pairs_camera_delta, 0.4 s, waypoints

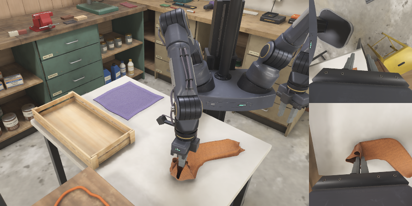R 95 200 848, -1 83 56, 46 -49 74, 3. L 508 52 973, -1 82 57, 39 53 -76, 35. Base. Camera 1528, 0 -82 -57

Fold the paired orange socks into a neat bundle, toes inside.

R: position x=+32 y=-71 z=+13 rotation rx=+0.3 ry=+9.2 rz=+6.3 grip=-3 | L: position x=+29 y=-6 z=+2 rotation rx=+0.1 ry=+10.9 rz=+7.5 | base forward=+0 left=+0 turn_left=+0.0
